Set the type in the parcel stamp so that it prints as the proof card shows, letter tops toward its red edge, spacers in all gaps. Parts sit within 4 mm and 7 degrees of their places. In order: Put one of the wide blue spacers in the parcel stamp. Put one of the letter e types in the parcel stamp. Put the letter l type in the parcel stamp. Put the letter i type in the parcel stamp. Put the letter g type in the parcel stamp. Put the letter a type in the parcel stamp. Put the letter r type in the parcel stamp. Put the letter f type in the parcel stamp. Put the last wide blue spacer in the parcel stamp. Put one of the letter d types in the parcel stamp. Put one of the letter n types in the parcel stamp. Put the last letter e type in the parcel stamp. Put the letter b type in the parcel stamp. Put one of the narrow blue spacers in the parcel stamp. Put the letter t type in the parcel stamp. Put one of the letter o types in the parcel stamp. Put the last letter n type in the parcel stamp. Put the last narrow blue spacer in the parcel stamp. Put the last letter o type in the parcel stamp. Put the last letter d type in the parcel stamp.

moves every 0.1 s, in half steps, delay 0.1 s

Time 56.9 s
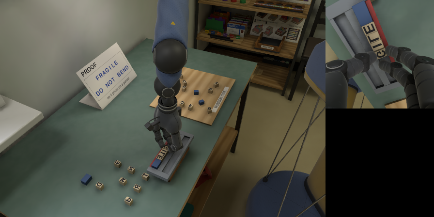C542 R497680400499600501443498582008t500483676i515519678m485509675e510543495

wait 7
Rt500506498i500489496
Rt500502499i500497499
Rt500499500i500501500m500501500
Rt500498500i500502500m500503500
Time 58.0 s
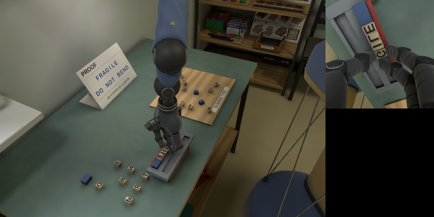C542 R497680400499600501443498582010t500482676i515520679m485509675e510543495

Rt500497500i500503500m500504500
hold
Rt500498500i500502500
Rt500498500i500502500
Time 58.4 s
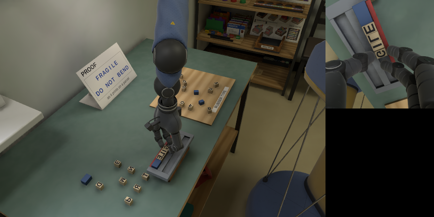C542 R497680400499600501443498582015t500480676i515522678m485512675e510543495

R502496498
R502492498
R502486498i500499500m500503501
R502474498i500498500m500506502
R504464503502502502500m500506502
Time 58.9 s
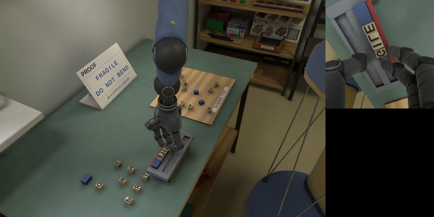C542 R497678400499600501443498582018t500478676i515523678m485514676e511542496

R511466516502510502500i500498500m500505502
R522476533500522500500
R534486555500534500500m500502501
R545492574500542500500
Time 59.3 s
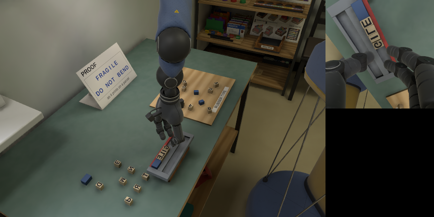C542 R499672404498600502450498587020t500478676i515521678m485519678e512539500

R554496590500550498500m500501500e519508591
R557498598500556498500e526508601
R560498601500560500500e531512604
R560500599502560500500e533514602
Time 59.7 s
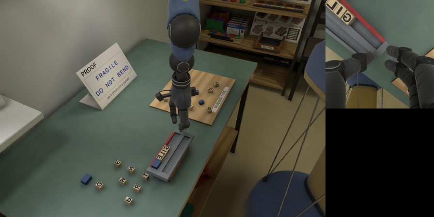C542 R510672423499600502484498599020t500478676i515521678m485520678e516540519

R560500599502558498500e538514601
R560498601500558498500e547512605
R560498603500558498500
R560498601502558498500
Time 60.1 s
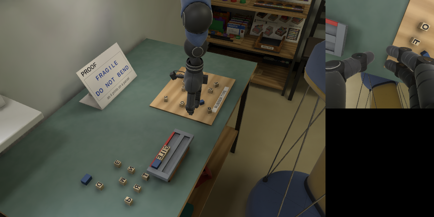C542 R522672445499600502528498596020t500478676i515521678m485521678e525542542

R560498601502558498500
R558500599502558498500e571518605
R560504601502560498500e580522605
R560506601502560498500e590524607
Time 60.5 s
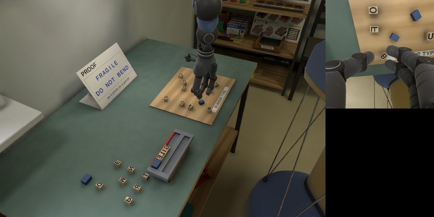C542 R536672470500600502570498572020t500478676i515521678m485521678e544547570

R560508601502558498500e600530607
R557510598502556498500e607538602
R555518594502552498500e610544594
R549526583502546498500e606546585
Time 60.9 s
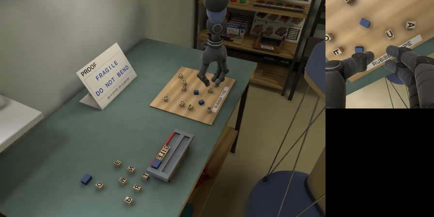C542 R549674491502600502593498536020t500478676i515521678m485521678e566554592

R539532564502536500500e588542564
R528534546502526500500
R516528523
R506518509
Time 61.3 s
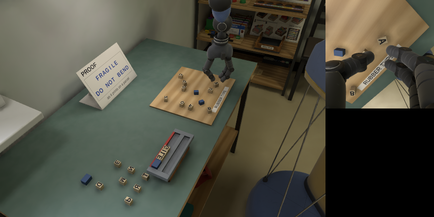C542 R556681504502600501599497514020t500478676i515521678m485521678e578560600

R504508501500500500500
hold
hold
hold
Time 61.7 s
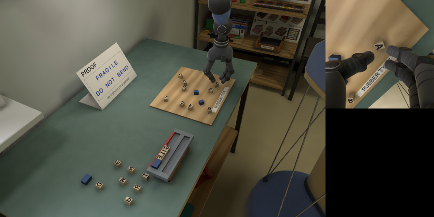C542 R557684505503600501599497512020t500478676i515521678m485521678e580562601

hold
R500500498t500498500i500501499m500501500
R499510504m500502500
R500522508i500502500
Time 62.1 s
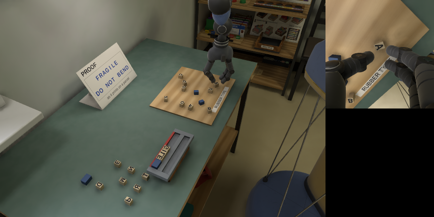C542 R556685505503600502599497512022t500477676i515521678m485521678e580563601

R501524506
R502522500
R500516498
R502510498
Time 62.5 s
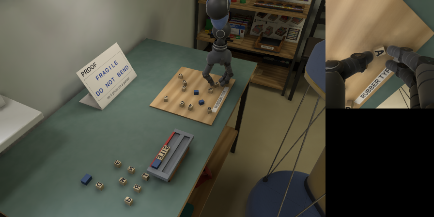C542 R556690506503600502599497512024t500476676i515523678m485523678e580565601

R503504496
hold
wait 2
Rt500504500i500495500m500495500
hold
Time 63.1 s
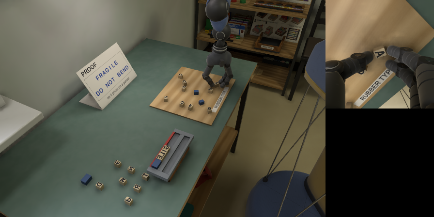C542 R556691506503600502599497512024t500476676i515523678m485523678e580565601

Rt500504500i500495500m500495500
Rt500501500i500499500m500496500
Rt500503499i500497499m500498499
Rt500507497i500493497m500496498
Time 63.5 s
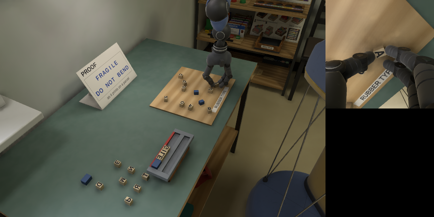C542 R556691506503600501599497512016t500480676i515519678m485517678e580565601

Rt500510496i500491496m500494497
hold
R502494498t500509497i500490497m500496499
R502486498
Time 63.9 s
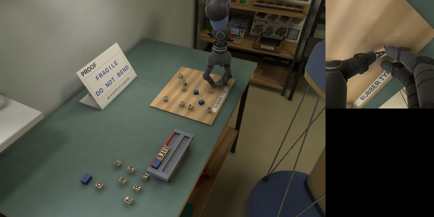C542 R556691506503600501599497512010t500483675i515519678m485511675e580565601

R502476498i500489497
R502466498i500487496m500499500e513488505
R499458496502494500500e507482503
R494452487500482500500e502484498
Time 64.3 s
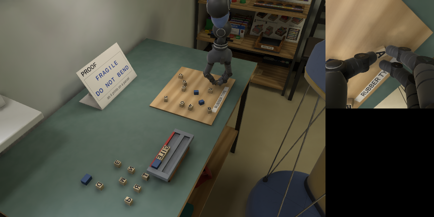C542 R556687506502600501599497512009t500483675i515520678m485509675e581564602

R486450467500470502500e478474486
R472450442498458502500
R457456418498448502500
R446466400497440504500
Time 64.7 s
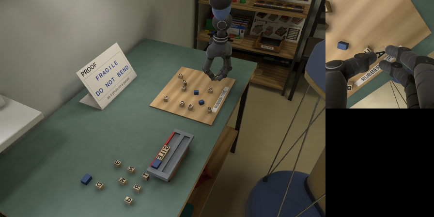C542 R553677500501600501595499532009t500483675i515520678m485509675e575557598

R441476391495436503500e404464418
R442482389494434501500e412468418
R440486387494432501500e415476412
R438490386493434503500e424484418
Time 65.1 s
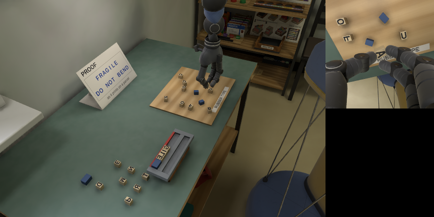C542 R538671475500600498565501576009t500483675i515520678m485509675e547547573

R438494388491434502500e433492416
R436496388492434500500e435496412
R438496388492434498500e439498413
R438498388492434498500e443498406
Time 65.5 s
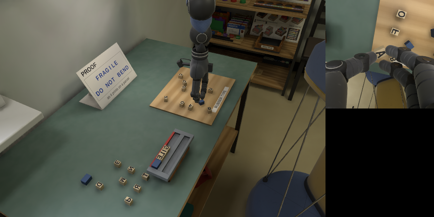C542 R526671454502600495528505596009t500483675i515520678m485509675e534544558

R436496386494434499500
R436498386494434499500t500507498i500486495
R439498391494438499500
R441498393494444497500e459494392
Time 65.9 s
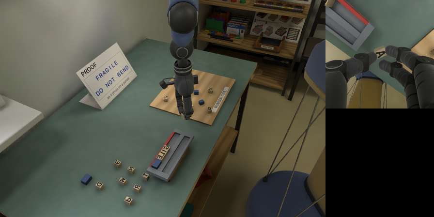C542 R513671430508599493479508597009t500483675i515519678m485509675e522543534

R449498407496454497500
R460500423498464500500
R473504448498478502500
R485508471498490502500
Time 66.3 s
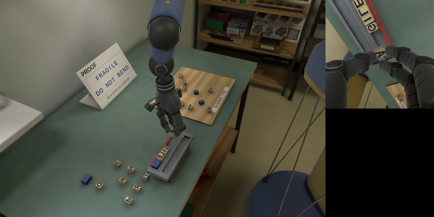C542 R502671409513599495447512584009t500483676i515519678m485509675e514541512

R492508486
R499504496
hold
hold
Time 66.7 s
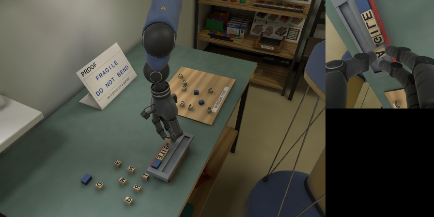C542 R499673406513599494443512581009t500483676i515519678m485509675e513542507

hold
R503508496500502500500
R505518497498504500500
R503518496
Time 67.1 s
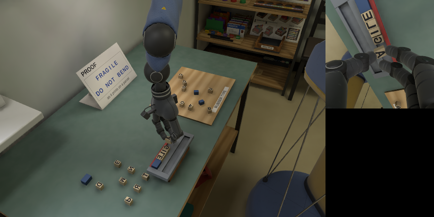C542 R499674405513599494444512582009t500483676i515519678m485509675e512544508

R500512498
R500510500
R500508500
R500508500
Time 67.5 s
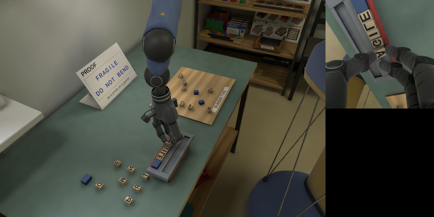C542 R499678405513599493444513582009t500483676i515519678m485509675e512546508

R500508500502500502500
R503504496505500507500
R505502493508500514500
R508502491511500518500
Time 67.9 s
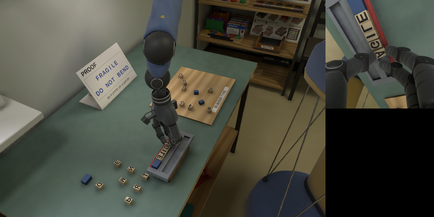C542 R499679405511599494444511582009t500482676i515519678m485509675e512546506

R507502493511500518500
R505502495506500513500
hold
hold
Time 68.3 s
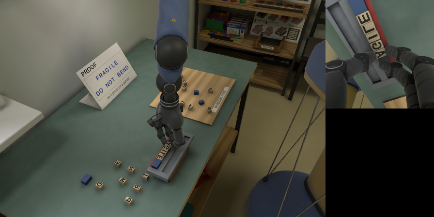C542 R499680404499600500443499582009t500482676i515519678m485509675e511544500

Rt500507498i500490497m500499500
Rt500502499i500497499
Rt500499500i500501500m500501500
Rt500498500i500502500m500503500
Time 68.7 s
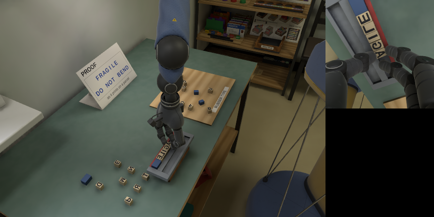C542 R499680404499600500443499582009t500482676i515519678m485508675e511544500

Rt500497500i500503500m500504500
Ri500502500
R502498498
R502492498
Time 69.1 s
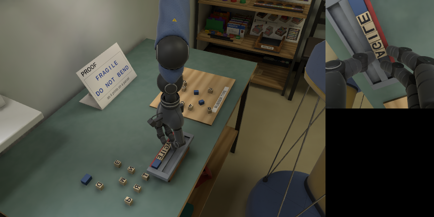C542 R499680404499600500443499582014t500480676i515521678m485512675e511544500

R502486498i500502500
R502472498i500500501m500504501
R501464496i500499500m500506502
R492466486t500499501m500507502e504478491
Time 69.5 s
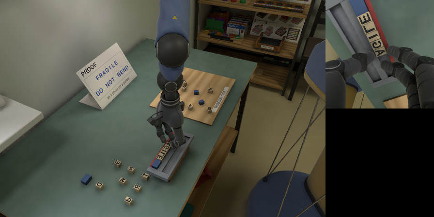C542 R499677404499600500443499582016t500479676i515522678m485513675e511542501

R483476472m500505502
R468484453502498500500
R457492439502496500500
R445496426m500501500
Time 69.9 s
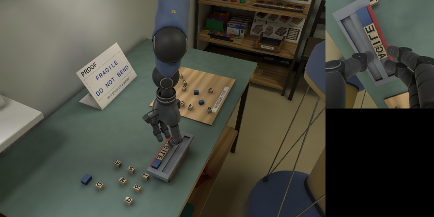C542 R495672399499600500443499582020t500478677i515521678m485520678e511538495

R440498419502496502500
R439496415
R440500417501496504500
R448520429499496504500
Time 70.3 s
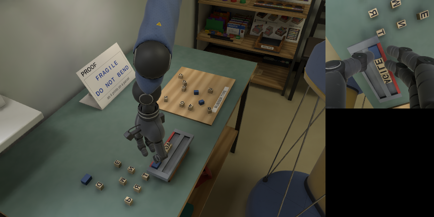C542 R482672383499600502441498581021t500478677i515521678m485521678e510540477

R461544446
R475556469499498504500
R490552486
R499538496
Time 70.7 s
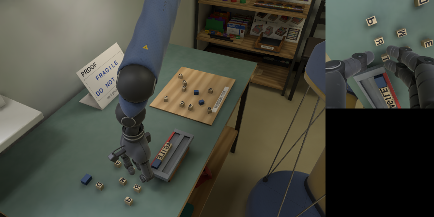C542 R473680371498600502439497579021t500478677i515521678m485521678e509547463

R502524498
hold
hold
hold
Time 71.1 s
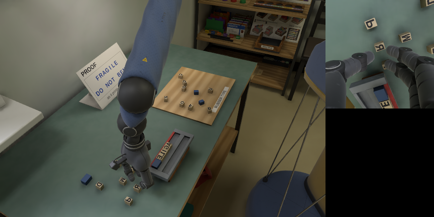C542 R473686370497600501439497579021t500478677i515521678m485521678e509551462

hold
hold
R502498500
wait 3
R499510496t500498500i500501500m500502500
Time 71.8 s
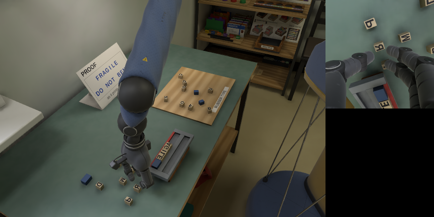C542 R473686370497600501439497579021t500478677i515521678m485521678e509551462

R495522493
R497528495
R500524498i500501500
R502518498
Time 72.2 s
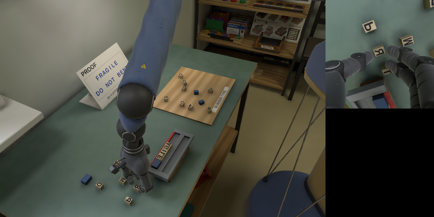C542 R472692370497600502439497579024t500476677i515522678m485522678e508555460

R502510498
hold
hold
hold
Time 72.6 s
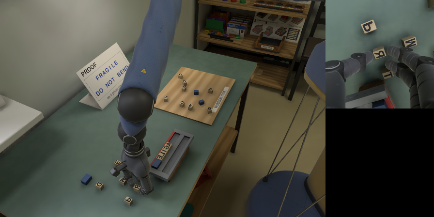C542 R472693370497600501439497579024t500476677i515523678m485523678e508556460

Rt500506500i500495500m500496500
R502498498
Rt500506500i500495500m500496500
Rt500501500i500499500m500496501
Rt500503499i500497499m500499500
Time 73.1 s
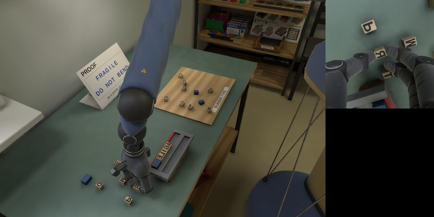C542 R472693370497600501439497579016t500481677i515520679m485519678e508556460

Rt500507497i500494497m500497498
Rt500511495i500490496m500494497
Rt500512495i500489496m500494497
R502494498t500510496
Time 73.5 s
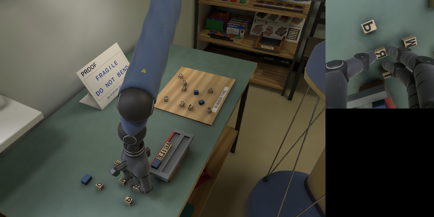C542 R472693370497600501439497579011t500483676i515520678m485514676e508556460

R502486498
R502476498i500488496m500499500
R502466498
R504458499500500498500
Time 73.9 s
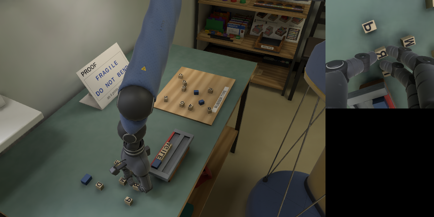C542 R472690370497600501439497579009t500484676i515520678m485511675e509554461

R504450501
R507438507499500496500
R513422515497502493500e505454529
R530428536496502491500
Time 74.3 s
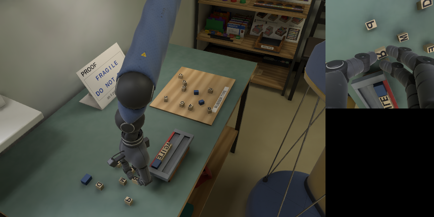C542 R473681370498600501439498579009t500484676i515520678m485511675e509548463

R550452567496502491500
R566482592496502489500
R571494599496502489500
R571500595496502489500
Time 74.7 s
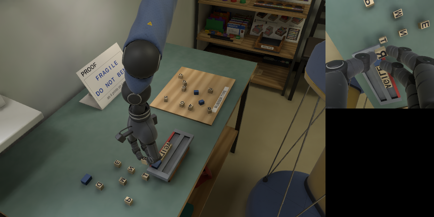C542 R482670383504600497440504580009t500484676i515520678m485511675e510541482

R569500588496502489500
R562502579498502489500
R551506565500502492500
R536512546
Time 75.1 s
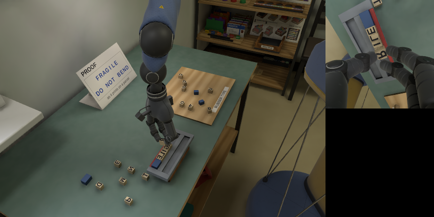C542 R496670402510599494442511581009t500484676i515520678m485511675e512542505

R521514526
R512512510500500498500
hold
hold
